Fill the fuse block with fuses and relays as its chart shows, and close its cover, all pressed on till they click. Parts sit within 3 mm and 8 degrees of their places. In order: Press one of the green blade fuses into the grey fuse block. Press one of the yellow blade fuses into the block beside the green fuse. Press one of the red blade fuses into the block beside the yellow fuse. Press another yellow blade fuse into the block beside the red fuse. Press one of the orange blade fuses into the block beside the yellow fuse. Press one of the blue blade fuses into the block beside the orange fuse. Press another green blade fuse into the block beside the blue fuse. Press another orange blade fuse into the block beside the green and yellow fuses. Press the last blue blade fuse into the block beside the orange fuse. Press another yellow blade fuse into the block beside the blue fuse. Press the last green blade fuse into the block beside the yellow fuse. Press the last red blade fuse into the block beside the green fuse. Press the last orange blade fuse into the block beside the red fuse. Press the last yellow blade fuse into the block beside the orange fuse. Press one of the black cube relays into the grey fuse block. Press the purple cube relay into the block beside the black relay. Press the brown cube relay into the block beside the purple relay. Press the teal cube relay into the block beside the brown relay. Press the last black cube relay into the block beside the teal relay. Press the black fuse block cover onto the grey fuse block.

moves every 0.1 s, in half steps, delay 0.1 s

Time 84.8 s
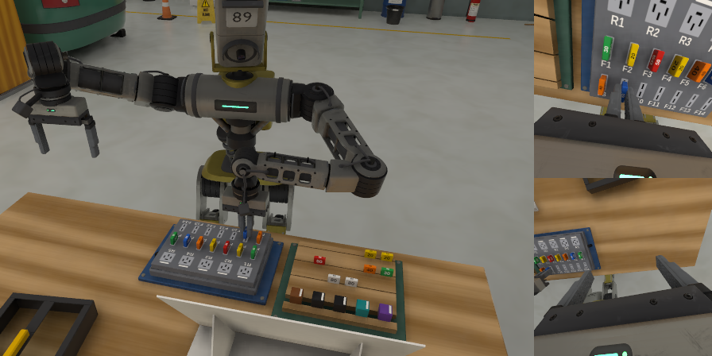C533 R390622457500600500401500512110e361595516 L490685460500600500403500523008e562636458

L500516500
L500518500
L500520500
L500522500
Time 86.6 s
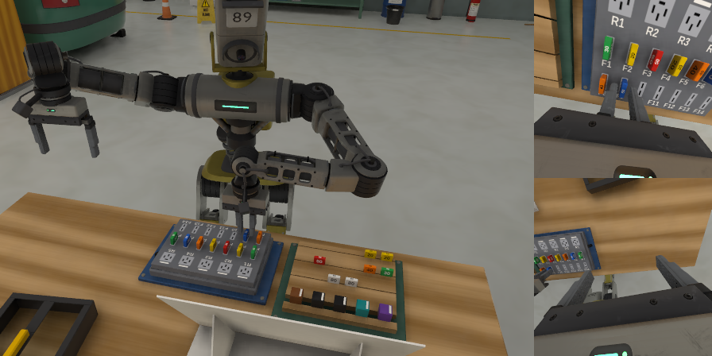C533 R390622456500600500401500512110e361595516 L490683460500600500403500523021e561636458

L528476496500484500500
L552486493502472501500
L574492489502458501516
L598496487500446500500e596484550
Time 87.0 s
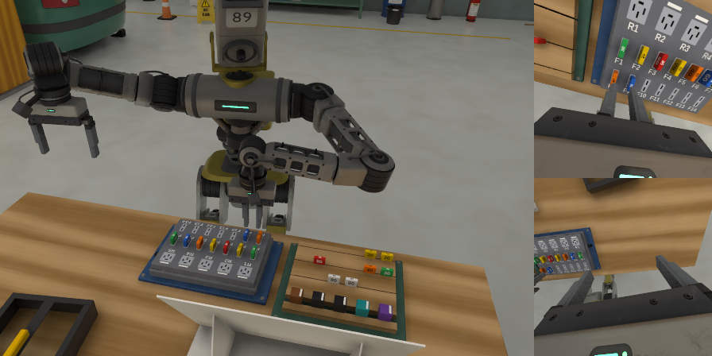C533 R390622456500600500401500512110e361595516 L496677460500600500401500511021e567633460

L613498486501438498500
L619498486501434498500
L621500486500432500500
L621502486500434500500
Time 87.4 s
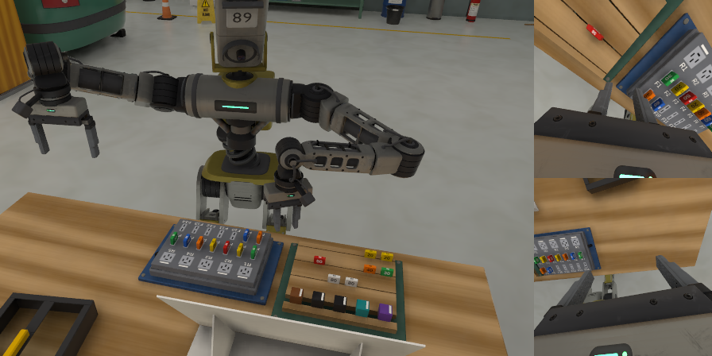C533 R390622456500600500401500512110e361596516 L519676457500600500406500467037e588630473

L620500484500434500500
L620500484501434498500
L620500484501434498500
L608504486500440500500
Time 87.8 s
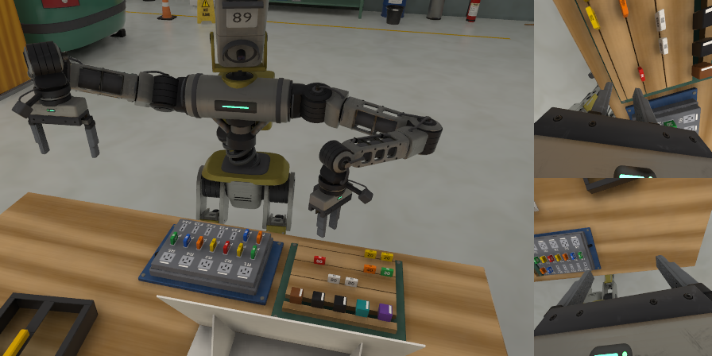C533 R390622456500600500401500512110e361596516 L545676453500600500433500426037e604625494

L596508487500446500500
L576518489501458498500
L557528492501468498500
L537540496500480500500
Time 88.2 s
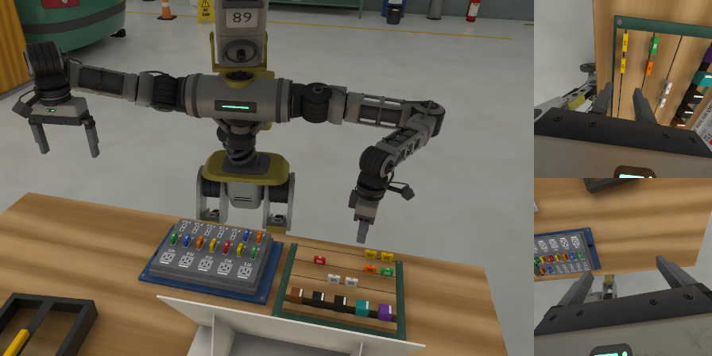C533 R390622457500600500401500512110e361596516 L566678451500600500467500405037e610621508

L521544498500488500500
L509530498
L502510499
hold
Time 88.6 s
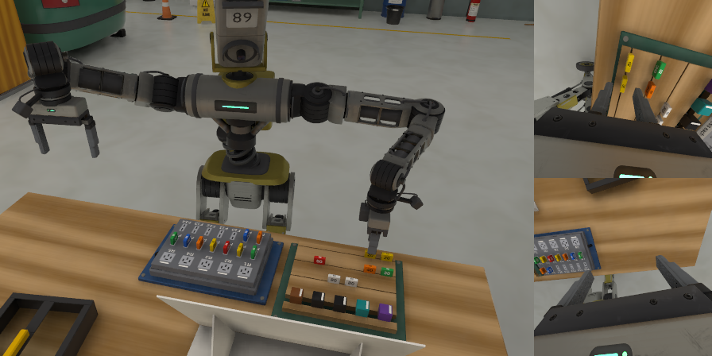C533 R390622456500600500401500512110e361596516 L571686450500600501478500403037e610621510

hold
L498518499
L498536499
L500538500
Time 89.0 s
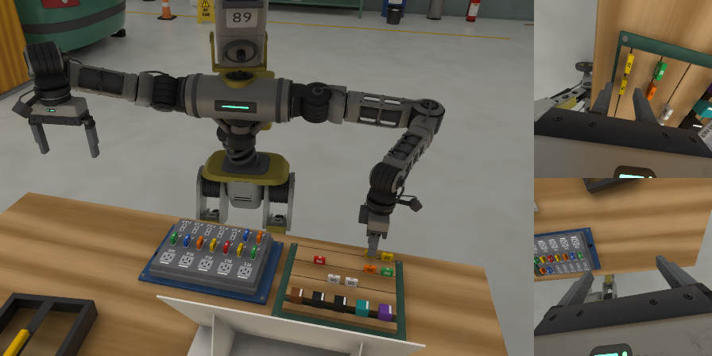C533 R390622457500600500401500512110e361596516 L571688450500600500477500403037e610622510

L500528500498500499463
L500514500
L500504500500500500500
hold
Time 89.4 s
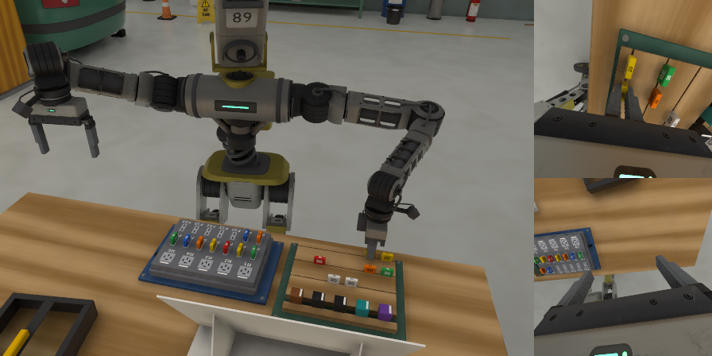C533 R390622456500600500401500512110e361596516 L571693450500600500477500403008e610623509

L500498500
L500486500
L500472500
L500454500
L498440499
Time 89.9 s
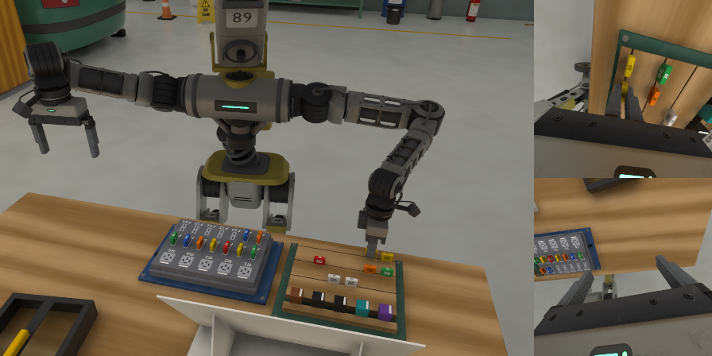C533 R390622456500600500401500512110e361596516 L571690450500600500477500403008e610622509

L487438502500508500500
L469442505500516500500
L441456508500528500500
L417470511500540500500e486508450
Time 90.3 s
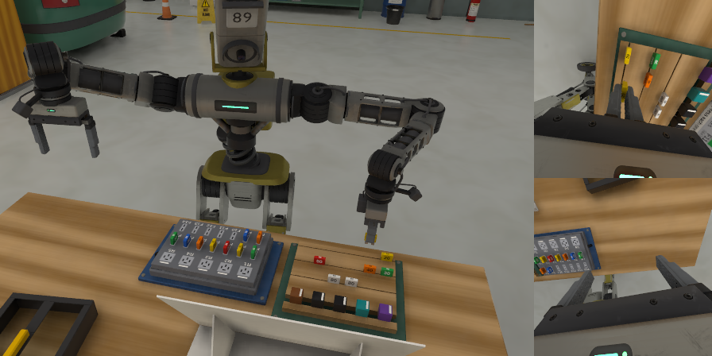C533 R390622456500600500401500512110e361596516 L568678451500600500472500404008e610621509

L394482514502554501500e477512430
L376490517502564501500
L367498519500566500500
L365500518500566500500
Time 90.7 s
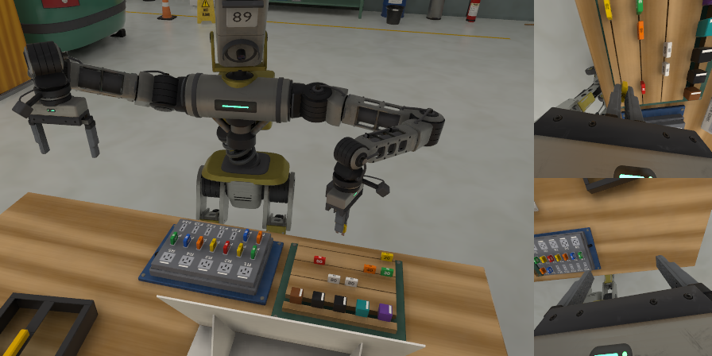C533 R390622457500600500401500512110e361595516 L546673453500600500438500421008e605624495

L367500519500566500500
L367500519500566500500
L367500519499568502500e390514409
L367500519499566502500e384502419
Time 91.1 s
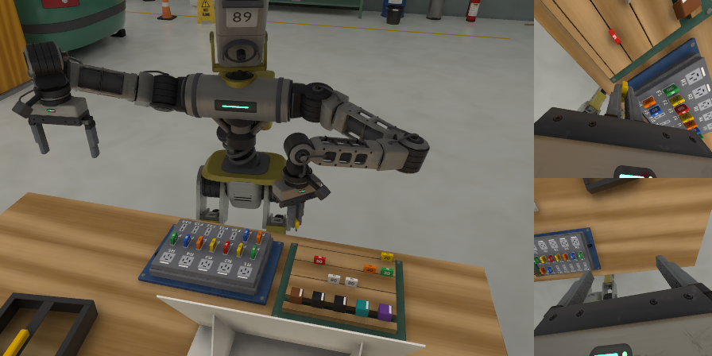C533 R390622456500600500401500512110e361595516 L517673457501600500408501460008e587630472

L378504518499560502500e385504437
L393508516500554500500
L415516512502542501500
L437524508501532502500
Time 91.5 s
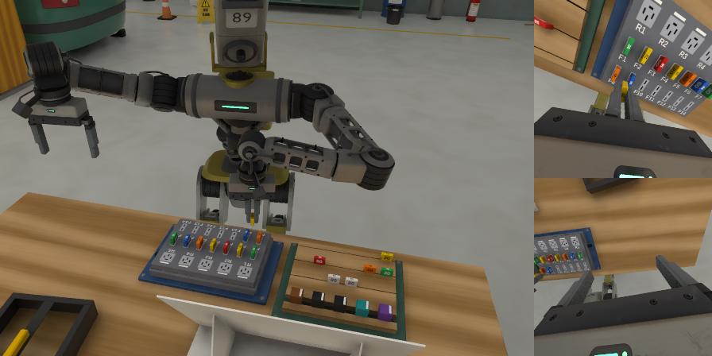C533 R390623456500600500401500512110e361596516 L491674461501600500400501505008e562631457

L461538505499520502500
L478542504499512502500
L489530503
hold
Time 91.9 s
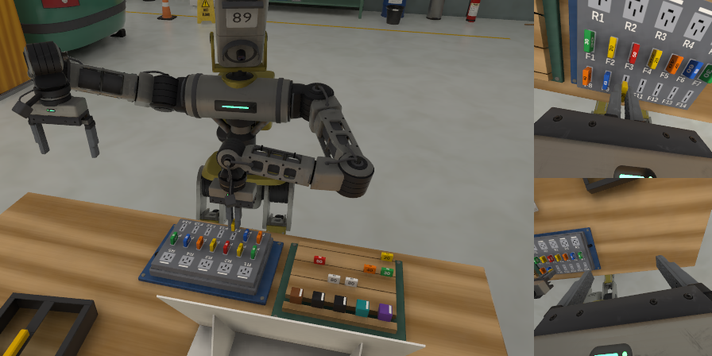C533 R390622456500600500401500512110e361596516 L482681462500600500402500522008e553635455

hold
hold
L500502500
L500506500
L500510500
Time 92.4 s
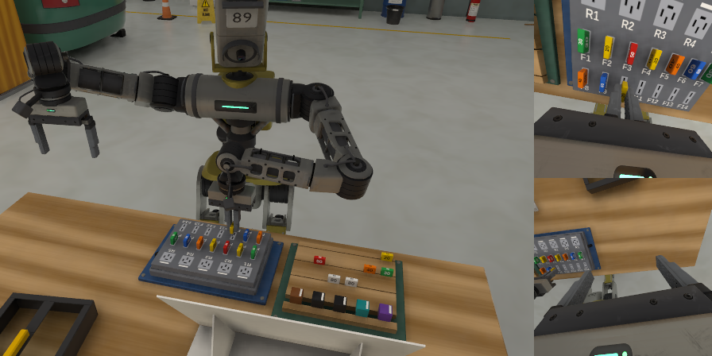C533 R390622456500600500401500512110e361596516 L481682462500600500403500523008e552636456

L500510500
L500510500
L500510500
L500512500
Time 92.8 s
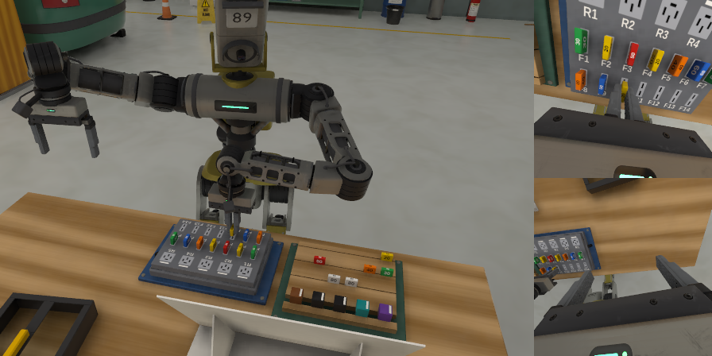C533 R390622456500600500401500512110e361596516 L481685462500600500403500522008e552637456

L500514500
L500516500
L500516500
L500520500
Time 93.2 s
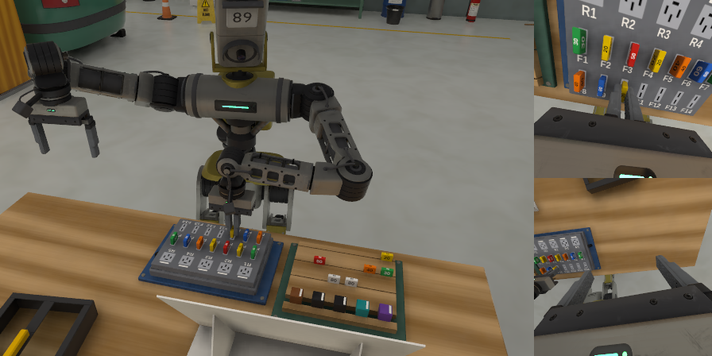C533 R390622457500600500401500512110e361596516 L481686463500600500403500523008e553638456

L500522500
L500520500
hold
hold
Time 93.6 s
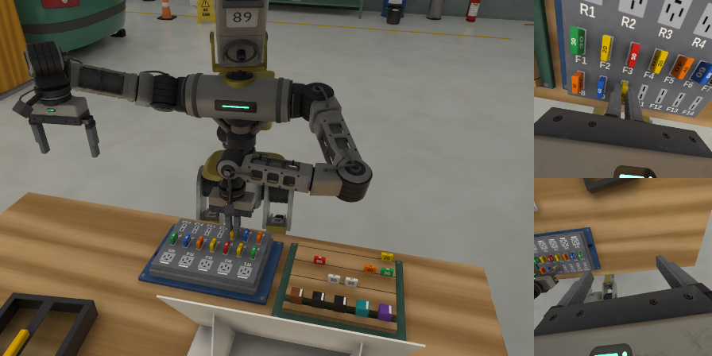C533 R390622457500600500401500512110e361596516 L481687463500600500403500523008e553638456

L500508500
L500502500500500500513
L500500500
hold
hold
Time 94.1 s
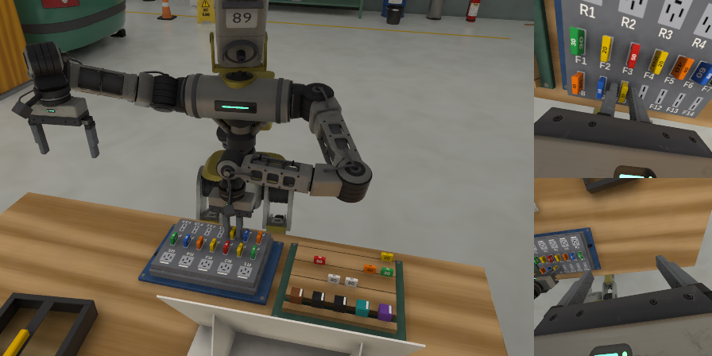C533 R390623456500600500401500512110e361596516 L481687462500600500403500523021e553638456

L500498500
L500490500
L500478500
L500464500
L502456499
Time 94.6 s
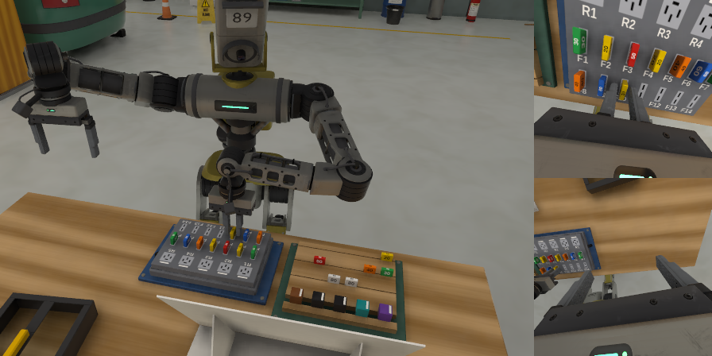C533 R390622456500600500401500512110e361596516 L481685463500600500403500523021e553637456

L514464496500494500500
L529476492501486498500
L553486484501474498500
L576490477500464500516e577488523
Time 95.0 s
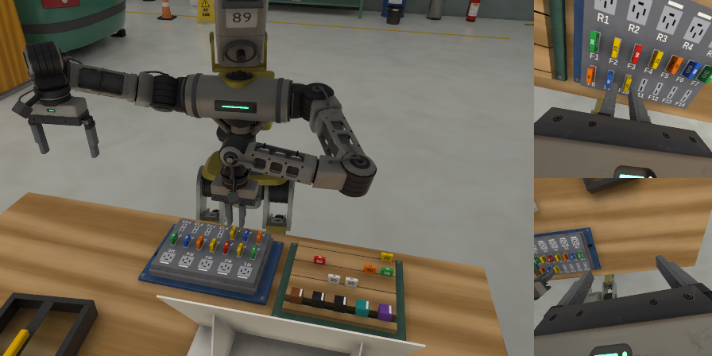C533 R390622456500600500401500512110e361596516 L484677462500600500402500518021e555634456

L601496470500454500500e601490539
L617498466500446500500e614486553
L624500464500442500500
L624500464500442500500
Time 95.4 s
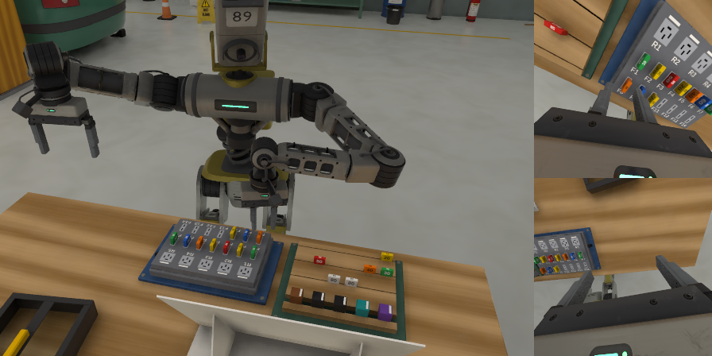C533 R390623456500600500401500512110e361595516 L504676456500600500401500485037e575631464

L624500464500444500500
L624502464500444500500
L624500464501442498500
L624500464501442498500
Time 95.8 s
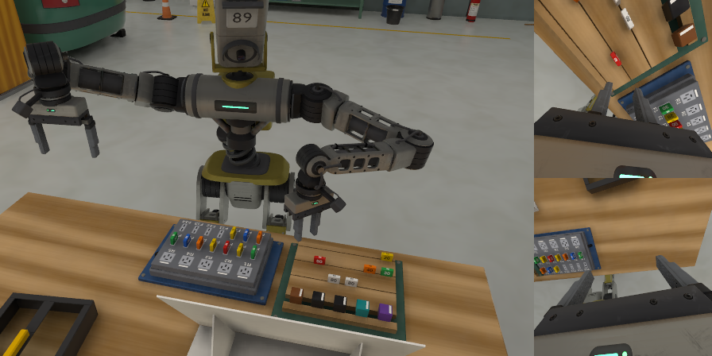C533 R390622456500600500401500512110e361596516 L531676448499600500416499445037e595628481

L624500464500442500500
L624502464500444500500
L612504467501448498500
L598508471501454498500
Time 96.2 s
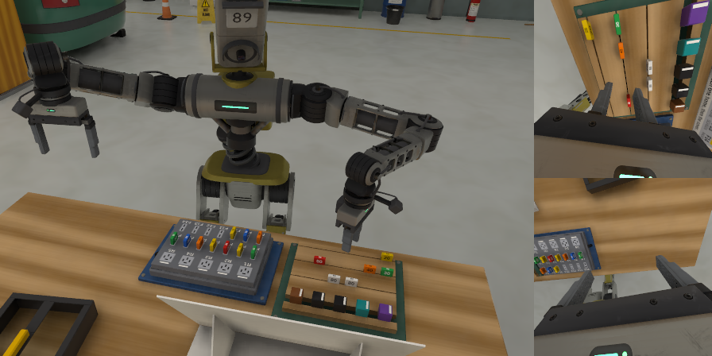C533 R390622456500600500401500512110e361596516 L558676440499600500447500415037e605625495

L578516477500464500500
L558528482500474500500
L537540488499482498500
L521546494499490498500
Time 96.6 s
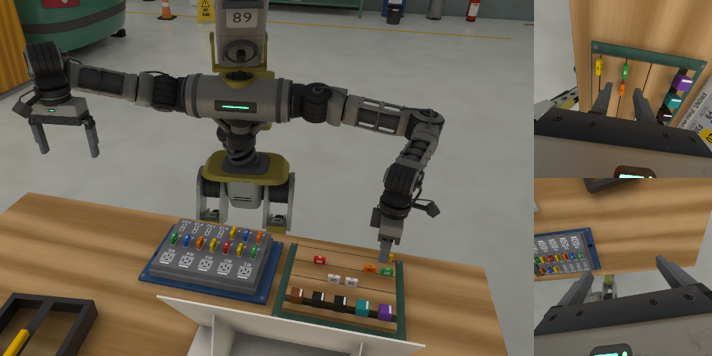C533 R390622457500600500401500512110e361596516 L575680435499600500473500404037e607624500

L509530498500496500500
L502510499
hold
hold
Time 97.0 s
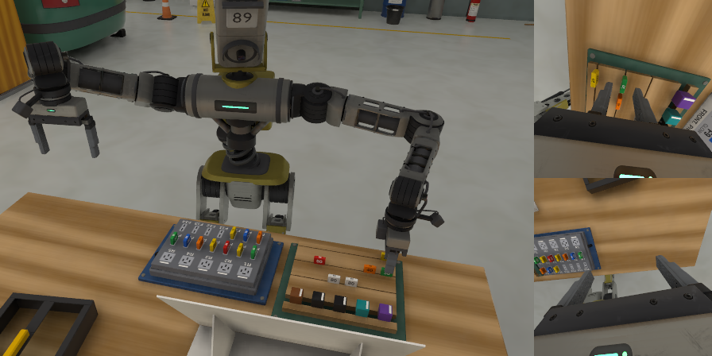C533 R390622456500600500401500512110e361596516 L578686435500600500478500403037e607625500

hold
hold
L500518500
L500536500e499502498
L500538500e499502498
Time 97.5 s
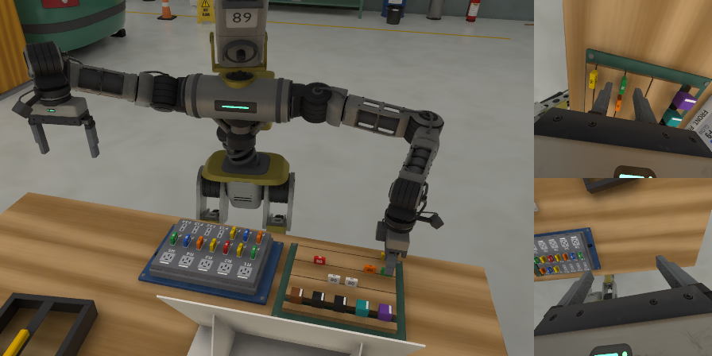C533 R390622457500600500401500512110e361596516 L578688434500600500477500403037e607626500

L500528500500500500463e499502498
hold
L500504500
hold
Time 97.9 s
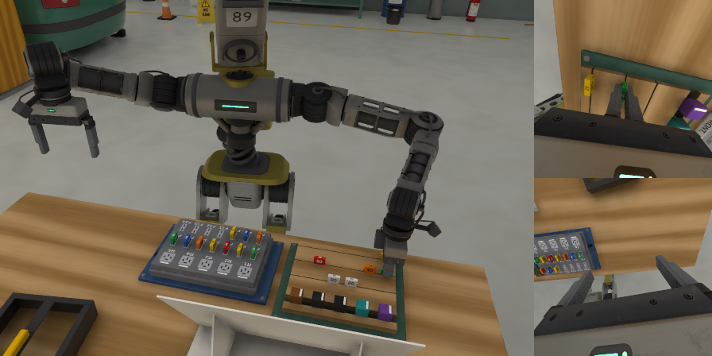C533 R390622456500600500401500512110e361595516 L578693434500600500477500403008e607626499

hold
L500488500
L500472500
L500452500
L498438501
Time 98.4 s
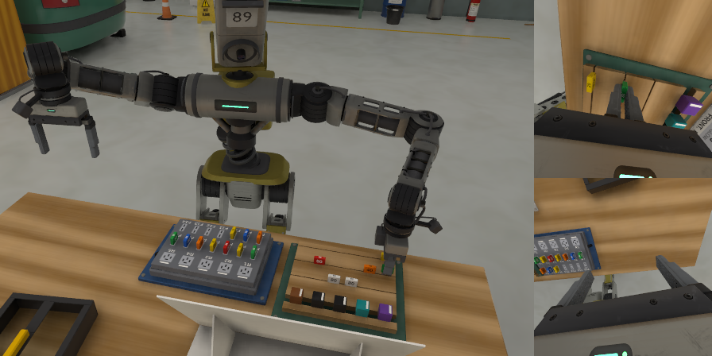C533 R390622456500600500401500512110e361595516 L578689434500600500477500403008e607626500

L488438505500506500500
L472444508500512500500
L448456514500522500500
L425468519500530500500
